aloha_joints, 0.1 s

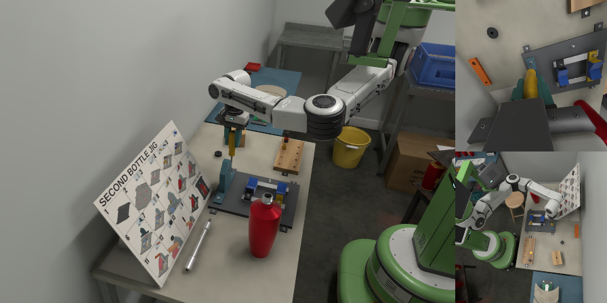R joints -69 78 94 96 -77 -87 68, 771 146 167, 0 0 -100, -100 10 0, 27. Torso joints 495. Base. Camera 530 1092 797, 22 -79 -57, -96 -29 4
[-1.208, 1.356, 1.643, 1.682, -1.351, -1.522, 1.182, 0.29, 0.495, 0.000, 0.000, 0.000]

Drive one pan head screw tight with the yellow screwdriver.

[-1.204, 1.366, 1.655, 1.684, -1.353, -1.516, 1.147, 0.00, 0.495, 0.000, 0.000, 0.000]
